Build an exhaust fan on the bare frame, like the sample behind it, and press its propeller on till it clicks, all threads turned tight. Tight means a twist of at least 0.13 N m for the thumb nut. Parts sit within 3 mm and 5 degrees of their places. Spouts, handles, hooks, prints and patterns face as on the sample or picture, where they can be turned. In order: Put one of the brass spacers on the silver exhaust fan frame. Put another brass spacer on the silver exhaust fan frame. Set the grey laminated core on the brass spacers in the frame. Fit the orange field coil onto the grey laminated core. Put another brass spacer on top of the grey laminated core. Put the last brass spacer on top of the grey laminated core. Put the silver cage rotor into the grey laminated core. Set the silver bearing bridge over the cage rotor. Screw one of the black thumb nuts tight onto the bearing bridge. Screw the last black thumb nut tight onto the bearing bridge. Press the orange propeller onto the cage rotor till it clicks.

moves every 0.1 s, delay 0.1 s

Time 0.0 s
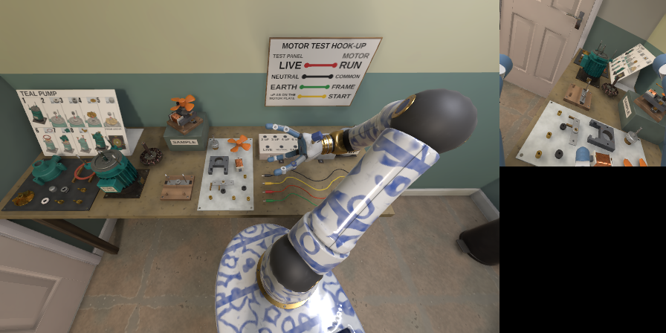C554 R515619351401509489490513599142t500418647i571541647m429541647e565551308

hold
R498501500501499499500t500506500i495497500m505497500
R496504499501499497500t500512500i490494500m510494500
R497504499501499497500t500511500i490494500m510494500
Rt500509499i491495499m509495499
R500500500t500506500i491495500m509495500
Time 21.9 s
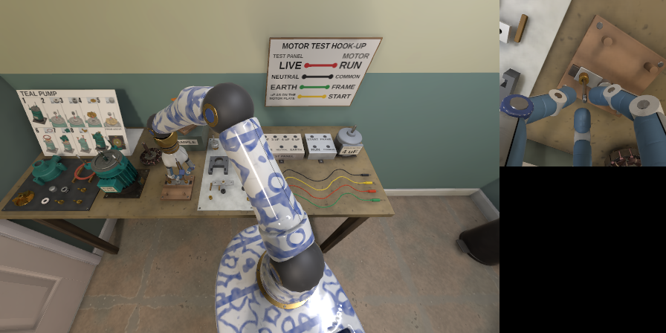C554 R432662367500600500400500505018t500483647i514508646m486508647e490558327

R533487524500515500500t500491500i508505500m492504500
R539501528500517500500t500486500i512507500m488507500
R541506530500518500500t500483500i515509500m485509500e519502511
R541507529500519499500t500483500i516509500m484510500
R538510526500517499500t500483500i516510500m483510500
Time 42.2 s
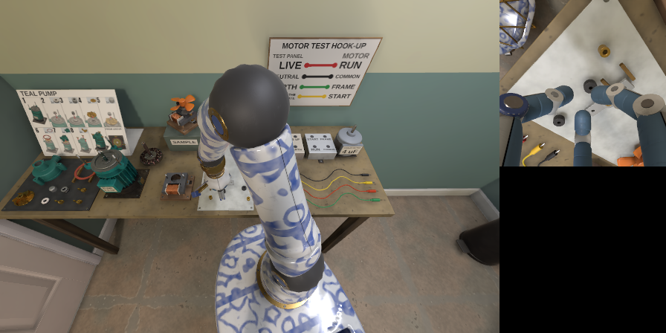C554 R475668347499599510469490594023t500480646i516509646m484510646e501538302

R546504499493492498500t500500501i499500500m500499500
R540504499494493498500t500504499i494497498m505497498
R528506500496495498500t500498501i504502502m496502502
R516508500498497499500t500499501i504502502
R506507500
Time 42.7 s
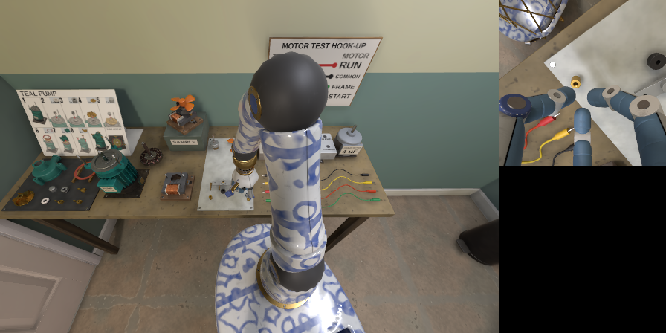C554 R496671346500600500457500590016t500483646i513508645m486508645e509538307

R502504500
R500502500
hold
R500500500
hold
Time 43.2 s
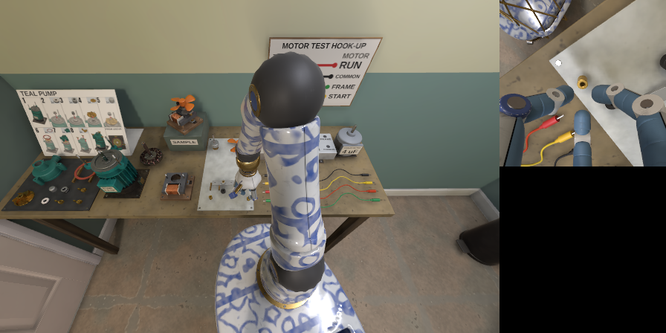C554 R497672346500600500456500590022t500481647i517509647m484509646e509539308

R500501500
R500509500
R500518500
R500521500
R500519500
R500513499
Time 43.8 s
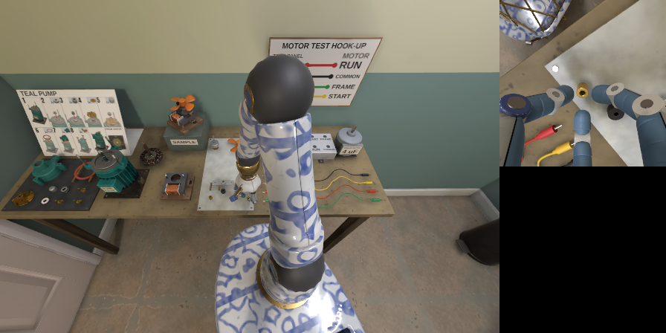C554 R497680346500600500456500590022t500481647i517509647m484509646e506544316

R500507500
hold
hold
Rt500503500i498499500m502499500
Rt500505500i496498500m504498500
Rt500505500
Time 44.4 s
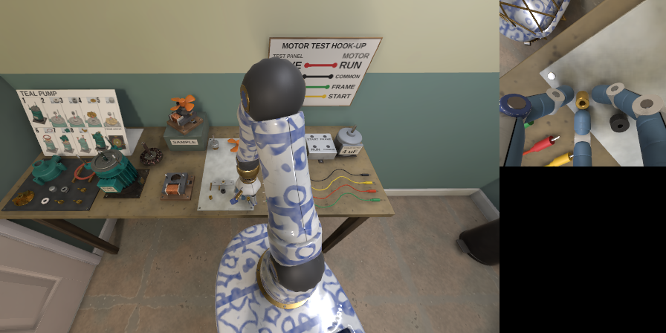C554 R496683346500600500456500590020t500483647i516509647m484509646e506545318

Rt500505500i496498500m504498500
Rt500501500i499499500m501500500
Rt500504498i495497498m505498498
Rt500507496i491495495m508495495
Rt500508496i490494494m509495495
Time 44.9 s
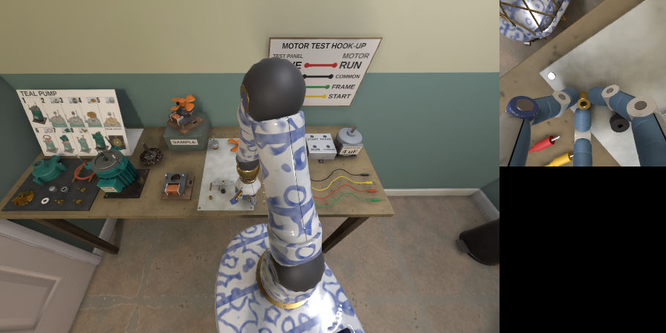C554 R496683346500600500456500590011t500488646i512507646m488507646e506545318

Ri491495495
Rt500506497
hold
hold
R500491500
R497481500
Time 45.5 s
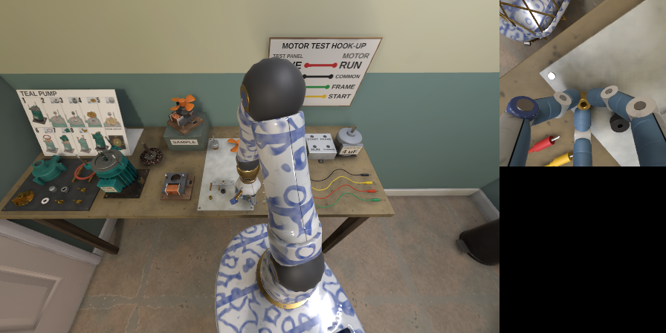C554 R497681346500600500456500590009t500489646i511507646m489506645e506544316

R484478503
R469479507500499500500
R459482510
R454486510500499500500
R452488510
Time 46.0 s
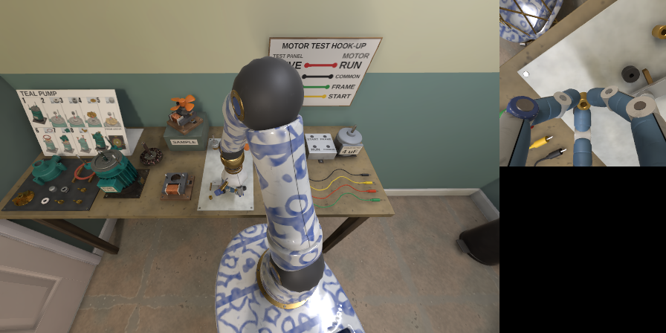C554 R479671350501600500455500589009t500489646i511507646m489506645e501541310

R451488510500499500500
R452488510
R453488511500499501500
R453488511
R452488510500499501500
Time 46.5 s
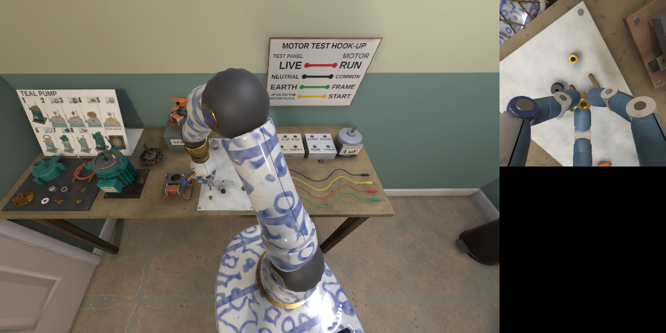C554 R453664356501600500454501589009t500489646i511507646m489506645e490546311

R452488510
R453488510501499500500
R453488511501498500500
R453488510
R456489510500499501500
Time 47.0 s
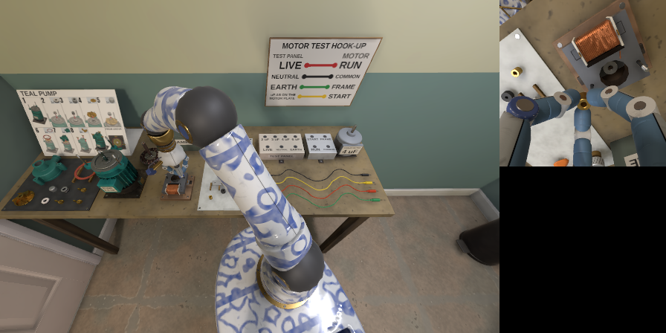C554 R426657362502600500452501587009t500489646i511507646m489506645e478555314

R461491509
R472497506
R484503504
R493504502
R498504500
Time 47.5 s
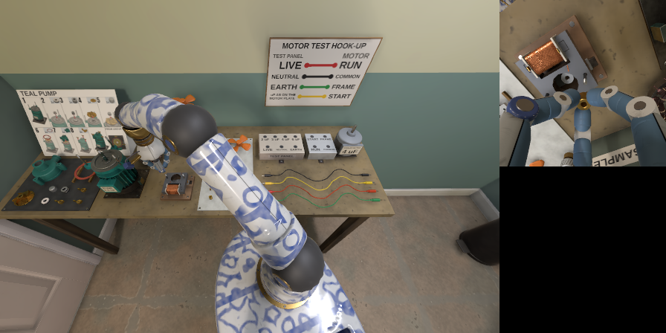C554 R413656366501600500451501587009t500489646i511507646m489506645e470564317

R500502500
hold
hold
hold
R500506500500500501500i492494495m508497496
R501512500
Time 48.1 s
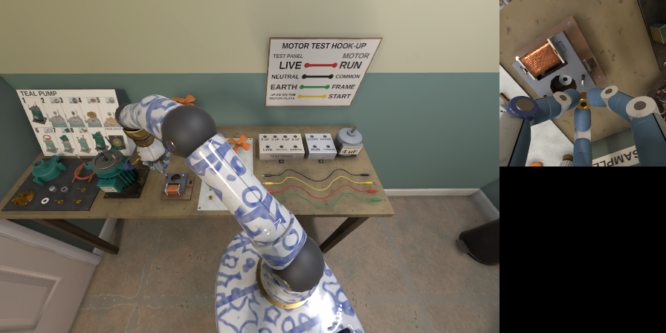C554 R412657366501600500451500587009t500489646i511507646m489506645e470564318

R501513499499500501500
R501512499
R501512500500500501500
R500512500
R500514500
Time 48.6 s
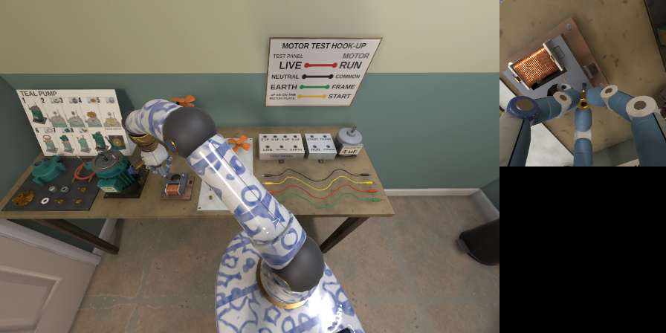C554 R413665365499600499451500587009t500489646i512506646m489507645e469567319

R500516500
R500512500
R500506500
Ri490495495m507496497
hold
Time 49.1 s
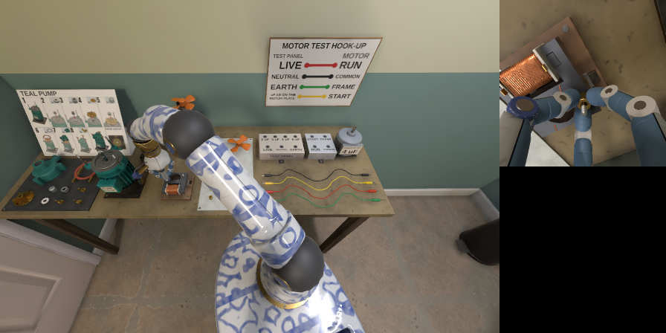C554 R413671365499600499451500587009t500489646i512506646m489507645e468569320

hold
Rt500503499i495497498m504498498
Rt500499500i500499500m500500499
Ri501500500m499501500
Rt500498500i501501500m499501500
Ri501501500m499501500
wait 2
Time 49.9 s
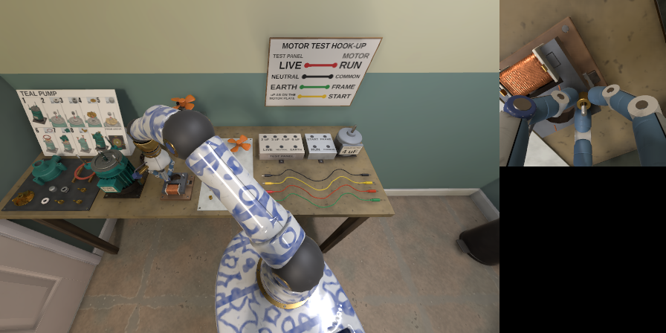C554 R413671365499600499451500587013t500486646i514507646m488508645e468569320

Rt500498500
Ri501501500m499500501
Rt500498500m498501501
Rt500498500
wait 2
R501490500
R502480500
R507471497
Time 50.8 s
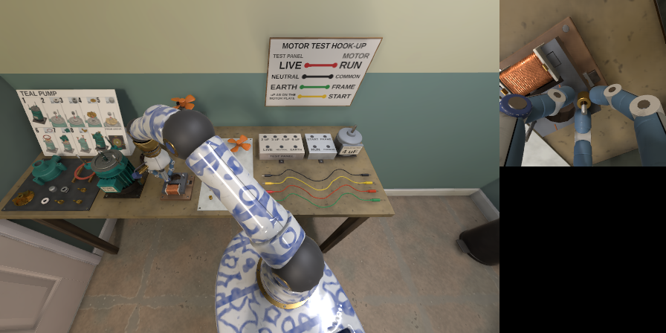C554 R413668365499600500451500587018t500483646i515508646m486509646e470567319

R516469494t500498500i502501500m498501500
R529483489500499499500
R541502485500498499500i502501500
R545511483
R546513483500499499500
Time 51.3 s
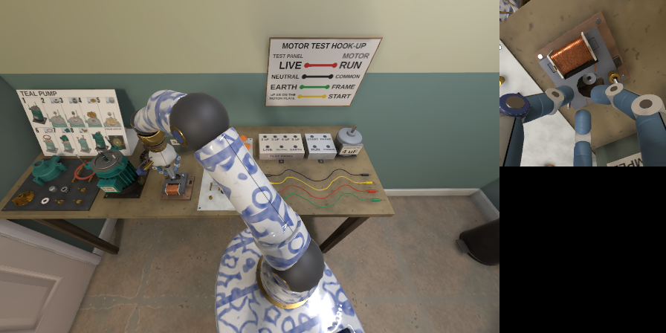C554 R428660360499600500450499586022t500481646i516509646m484510646e481553313

R545514483
R544514483499499499500
R542512484499498499500
R538511486
R526512490500499499500
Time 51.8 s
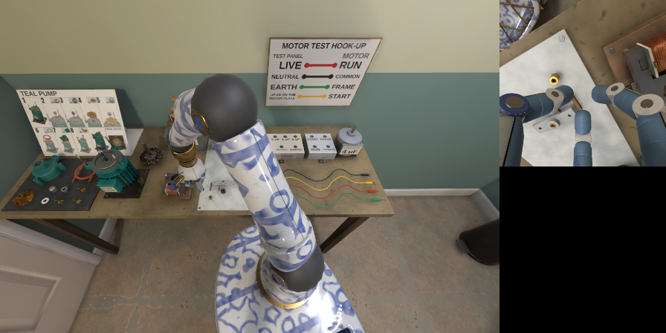C554 R452668350499600500448500585022t500481646i517509646m484510646e491545310

R514512495
R506509499
R502505500
hold
hold
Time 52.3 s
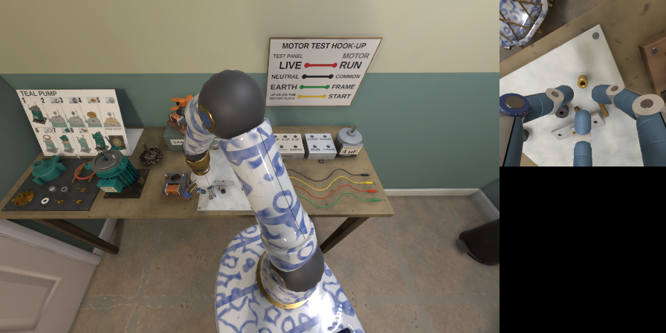C554 R458672348500600500447500585022t500481646i517509646m484510646e491546311

hold
R500510500
R500519500
R500522500
R500519499
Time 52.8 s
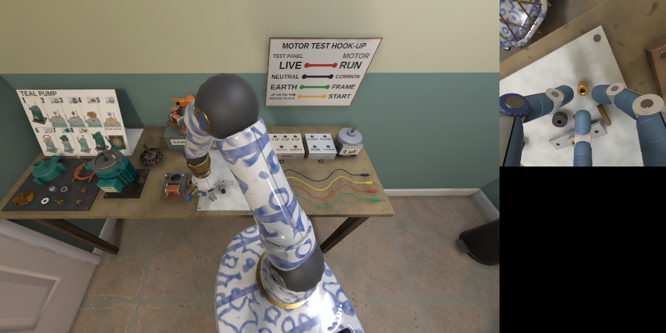C554 R458679348500600500447500585022t500481646i517509646m484510646e488549314

R500512499
R500506500
R500503500
R500501500
hold
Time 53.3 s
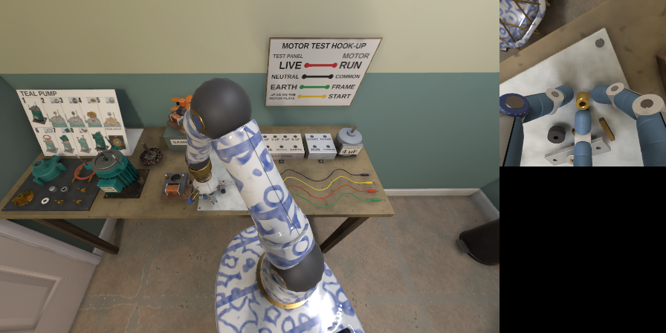C554 R458683348500600500447500585022t500481646i517509646m484510646e486551316

Rt500502500i498499500m502499500
Rt500504500i496498500m504498500
hold
Rt500504500i496498500m504498500
Rt500504500i496498500m503498500
Rt500501500i497498499m503498499
Rt500504498i493496496m507496496
